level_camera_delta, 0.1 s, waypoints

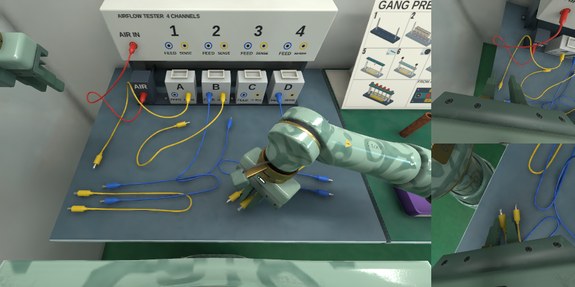R 73 462 127, -26 94 -22, -65 0 76, 12. L -337 293 314, 0 94 34, 100 0 -1, 26. Base. Head 0 59. Camera 506, 0 86 51, 100 0 0

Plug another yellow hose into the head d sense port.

R501491502500490500488 L499500500500500500500 B500500500 E503498
